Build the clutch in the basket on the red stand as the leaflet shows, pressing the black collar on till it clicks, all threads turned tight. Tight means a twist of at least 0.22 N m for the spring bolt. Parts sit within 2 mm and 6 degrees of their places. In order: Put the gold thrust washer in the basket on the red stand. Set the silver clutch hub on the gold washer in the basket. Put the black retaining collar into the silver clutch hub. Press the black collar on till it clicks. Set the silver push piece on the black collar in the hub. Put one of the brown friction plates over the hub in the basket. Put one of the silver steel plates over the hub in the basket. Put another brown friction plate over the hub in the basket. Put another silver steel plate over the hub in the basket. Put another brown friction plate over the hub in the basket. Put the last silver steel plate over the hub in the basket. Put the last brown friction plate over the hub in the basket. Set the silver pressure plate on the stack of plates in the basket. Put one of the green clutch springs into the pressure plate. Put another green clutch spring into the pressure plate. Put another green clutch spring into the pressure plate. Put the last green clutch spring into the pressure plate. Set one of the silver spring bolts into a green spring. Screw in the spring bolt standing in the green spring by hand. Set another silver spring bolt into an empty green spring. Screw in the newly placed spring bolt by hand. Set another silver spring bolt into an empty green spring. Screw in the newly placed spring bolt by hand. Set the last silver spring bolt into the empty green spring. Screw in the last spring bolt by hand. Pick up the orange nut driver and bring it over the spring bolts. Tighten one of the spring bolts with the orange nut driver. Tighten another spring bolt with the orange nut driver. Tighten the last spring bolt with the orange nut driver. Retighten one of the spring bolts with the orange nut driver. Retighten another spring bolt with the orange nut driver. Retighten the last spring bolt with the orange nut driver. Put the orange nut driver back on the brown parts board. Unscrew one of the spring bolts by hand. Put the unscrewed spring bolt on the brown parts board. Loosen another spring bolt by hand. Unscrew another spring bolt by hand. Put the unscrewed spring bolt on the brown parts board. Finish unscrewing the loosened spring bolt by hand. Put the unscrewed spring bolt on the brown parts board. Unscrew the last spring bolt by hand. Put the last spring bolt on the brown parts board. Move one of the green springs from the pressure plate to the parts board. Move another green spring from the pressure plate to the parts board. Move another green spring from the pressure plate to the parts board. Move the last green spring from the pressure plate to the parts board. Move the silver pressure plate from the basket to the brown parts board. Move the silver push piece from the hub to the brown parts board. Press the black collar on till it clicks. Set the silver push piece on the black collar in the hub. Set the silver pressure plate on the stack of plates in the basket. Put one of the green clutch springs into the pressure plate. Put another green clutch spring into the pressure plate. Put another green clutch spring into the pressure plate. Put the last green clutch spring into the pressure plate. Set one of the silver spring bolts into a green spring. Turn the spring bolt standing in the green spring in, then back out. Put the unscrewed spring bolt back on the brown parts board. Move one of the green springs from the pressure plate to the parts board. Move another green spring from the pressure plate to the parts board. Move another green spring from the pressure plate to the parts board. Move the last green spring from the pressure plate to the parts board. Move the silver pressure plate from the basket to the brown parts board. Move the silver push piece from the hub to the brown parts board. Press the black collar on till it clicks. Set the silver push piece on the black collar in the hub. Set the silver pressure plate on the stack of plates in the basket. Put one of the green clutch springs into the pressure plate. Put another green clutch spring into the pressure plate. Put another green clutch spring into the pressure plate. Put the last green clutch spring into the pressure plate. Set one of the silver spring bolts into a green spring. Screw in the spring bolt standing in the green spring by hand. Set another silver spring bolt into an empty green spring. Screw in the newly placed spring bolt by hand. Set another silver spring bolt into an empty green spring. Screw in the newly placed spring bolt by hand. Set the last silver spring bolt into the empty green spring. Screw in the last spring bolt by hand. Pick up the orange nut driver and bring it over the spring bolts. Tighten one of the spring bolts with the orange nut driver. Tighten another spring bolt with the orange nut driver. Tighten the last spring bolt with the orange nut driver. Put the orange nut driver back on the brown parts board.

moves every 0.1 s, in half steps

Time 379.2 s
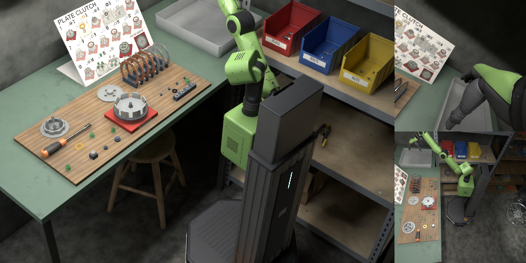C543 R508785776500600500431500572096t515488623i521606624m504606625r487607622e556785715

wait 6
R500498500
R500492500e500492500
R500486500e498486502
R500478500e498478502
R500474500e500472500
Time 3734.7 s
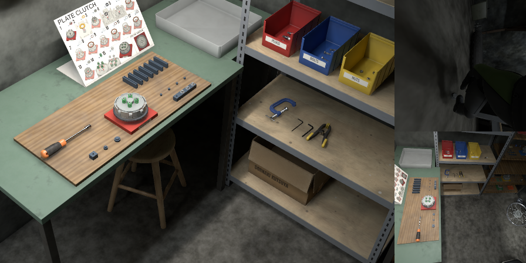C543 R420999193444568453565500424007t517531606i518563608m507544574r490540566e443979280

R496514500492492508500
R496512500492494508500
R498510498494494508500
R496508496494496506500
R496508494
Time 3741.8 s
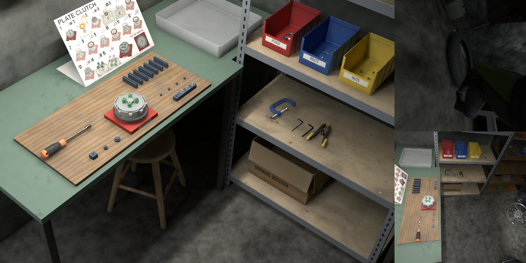C543 R432999182449578462554494416000t518535606i519556608m507545562r490543556e447956277

R566478458507520476500
R566472460507520476500
R568470460507520476500
R568466464507520478500
R566462464509520477500
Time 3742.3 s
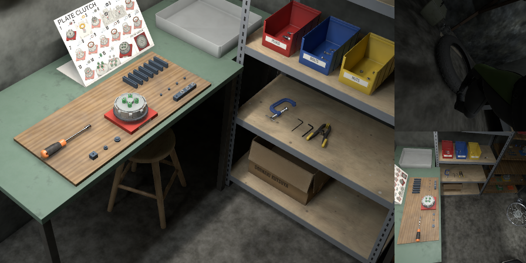C543 R449999172462589475536490407000t518535606i519556608m507545562r490543556e454959272

R568458468509520477500
R568456470507520476500
R567454474507520476500
R567448474509520477500
R567444478509518477500
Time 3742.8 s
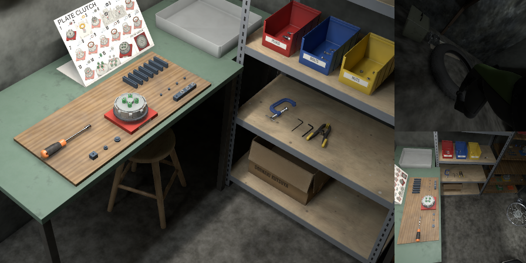C543 R467999165478597488516491402000t518535606i519556608m507545562r490543556e463960266

R565442482509518477500
R561442487509518477500
R559444489509518479500
R546454491507514484500
R530468496505510488500
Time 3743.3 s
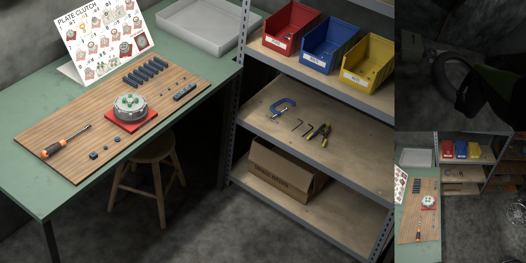C543 R482999162495600497500497400000t518535606i519556608m507545562r490543556e471961260

R516484499
hold
hold
hold
B500500496
B500500483
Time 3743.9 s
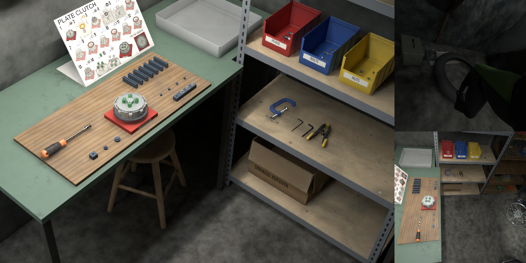C543 R484999162497600498497498400000t518535606i519556608m507545562r490543556e472961260

Ri501494496 B500500465
R498500500 B500500448
B500500437
R498500502 B500500433
B500500437
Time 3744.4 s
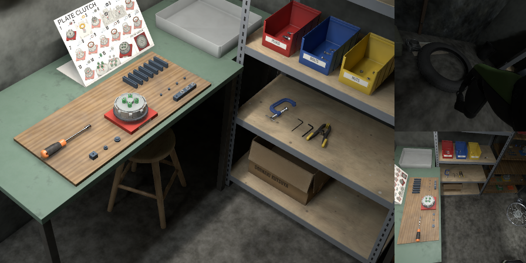C543 R460999171497600499480498402000t518535606i519556608m507545562r490543556e465961269

B500500448
B500500463
R500500498 B500500481
B498500495
R502500498 B495500501
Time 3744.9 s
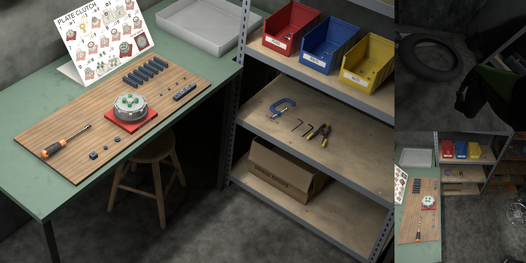C543 R445999179497600499468498405000t518535606i519556608m507545562r490543556e462961276

B490500501
R500498500 B485500501
B481500500
B476500500
B472500500
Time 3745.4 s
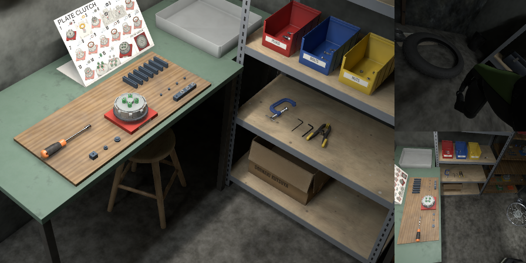C543 R447999187497600499469498405000t518535606i519556608m507545562r490543556e463961284

B467500500
B463500499
B459500499
B455500499
B451500499
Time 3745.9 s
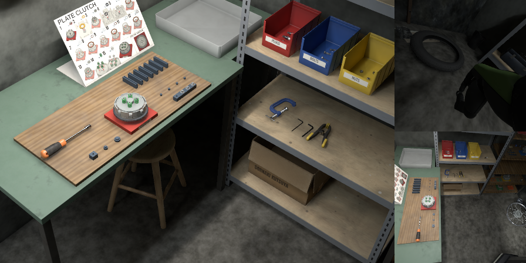C543 R449999207497600499468498405000t518535606i519556608m507545562r490543556e466961303

B448500499
B445500499
B441500500
B437500500
B435500499
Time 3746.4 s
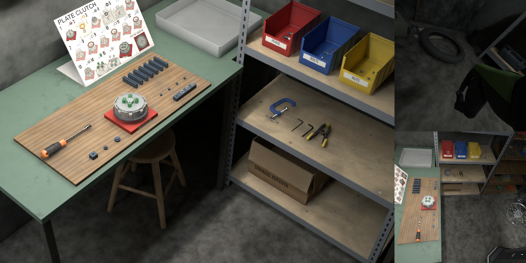C543 R453999236497600499468498405000t518535606i519556608m507545562r490543556e470961332

B433500499
B430500499
B428500499
B426500499
B424500499
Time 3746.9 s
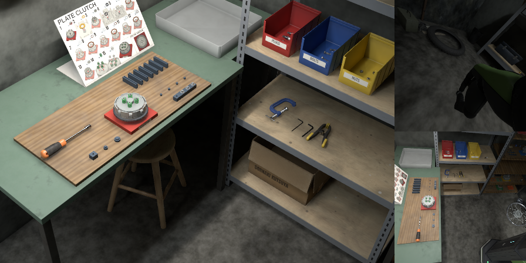C543 R458999272497600499468498405000t518535606i519556608m507545562r490543556e475961368

B422500499
B421500499
B422500499
B421500499
B420500498
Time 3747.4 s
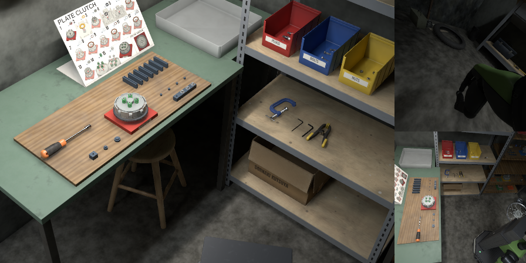C543 R464999312497600499468498405000t518535606i519556608m507545562r490543556e481961409

B420500498
B420500499
B421500499
B421500499
B422500499
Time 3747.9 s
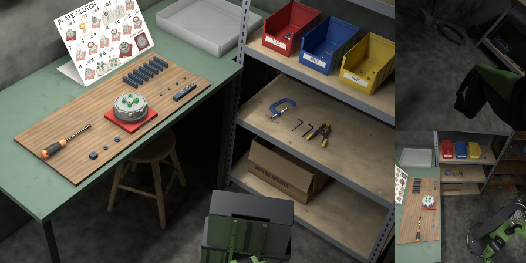C543 R470999353497600499467498406000t518535606i519556608m507545562r490543556e488961450

B424500499
B426500499
B428500499
B430500499
B432500499
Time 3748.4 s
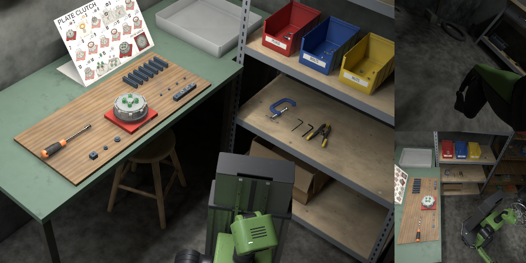C543 R475999391497600499467498406000t518535606i519556608m507545562r490543556e494961487

B435500499
B437500499
B440501499
B443501499
B447500500
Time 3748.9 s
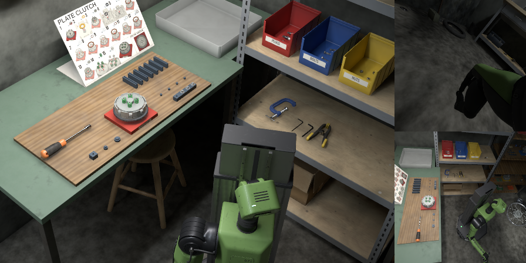C543 R480999423497600499466498406000t518535606i519556608m507545562r490543556e499961519

B451500502
B455500500
B458500499
B462500500
B467500500
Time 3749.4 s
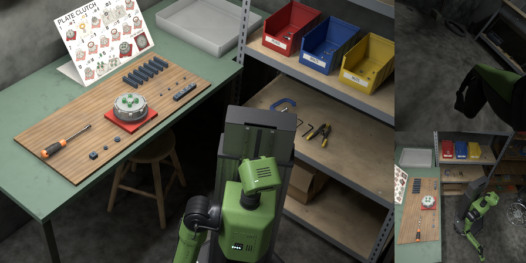C543 R484999445497600499466498406000t518535606i519556608m507545562r490543556e502961542

B471500500
B476500499
B480500499
Rt501504498i502493495 B485500500
B490500500
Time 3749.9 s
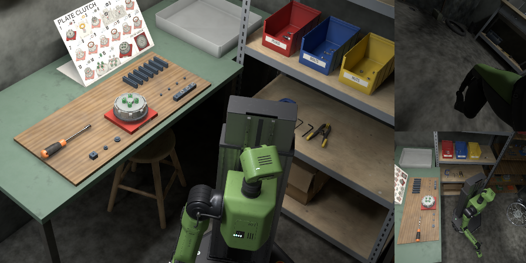C543 R485999457497600499466498406000t518535606i519556608m507545562r490543556e504961554

B494500500
hold
hold
hold
hold
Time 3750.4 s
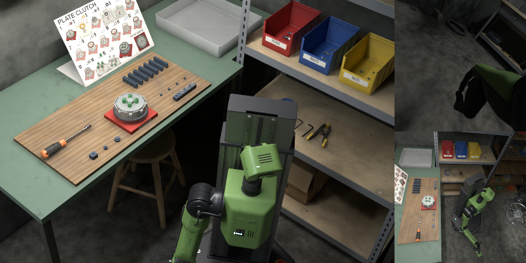C543 R486999459497600499466498406000t518534606i520555607m507545562r490543556e505961555

hold
hold
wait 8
Rt500505498i500494497
hold
hold
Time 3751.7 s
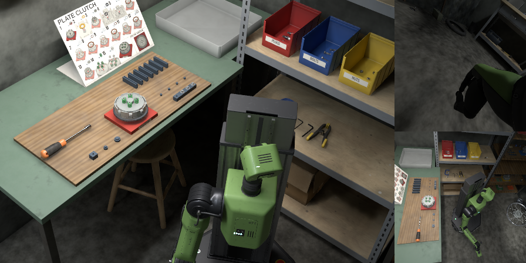C543 R486999459497600499466498406001t518534607i519555608m507545562r490543556e505961555

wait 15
Ri501495497
hold
hold
Rt500504498i501496497
hold
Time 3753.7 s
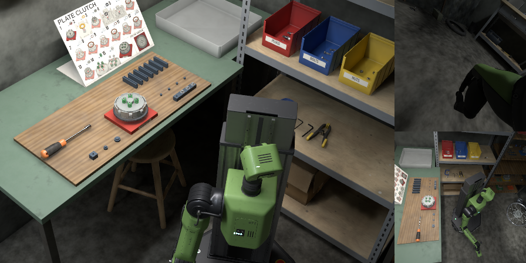C543 R486999459497600499466498406001t518534607i519555608m507545562r490543556e505961555

hold
Ri501496498m500500501
hold
hold
hold
